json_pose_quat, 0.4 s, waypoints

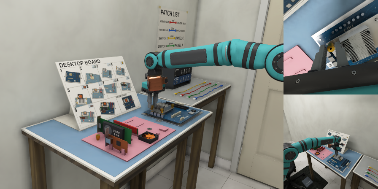R 916 -108 851, 1 0 -100, -34 -94 0, 21. Base. Camera 332 849 1225, 54 -79 -28, -82 -57 6
{"arm": {"position": [0.916, -0.108, 0.851], "rotation": [0.000, -0.985, 0.175, -0.003], "gripper": 0.021}, "base": [0.000, 0.000, 0.000]}

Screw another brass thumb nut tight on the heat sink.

{"arm": {"position": [0.916, -0.108, 0.850], "rotation": [0.000, -0.890, 0.456, 0.003], "gripper": 0.000}}
